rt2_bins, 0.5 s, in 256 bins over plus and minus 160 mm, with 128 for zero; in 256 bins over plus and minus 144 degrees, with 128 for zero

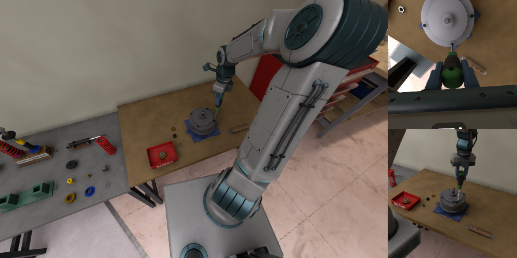R 488 -99 272, 1 2 -100, 76 -65 0, 31. Base. Head -12 55. Camera -7 135 797, 55 -12 -82, -22 -98 0

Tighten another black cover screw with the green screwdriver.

0 128 128 131 128 128 133 205 128 128 128 128 128
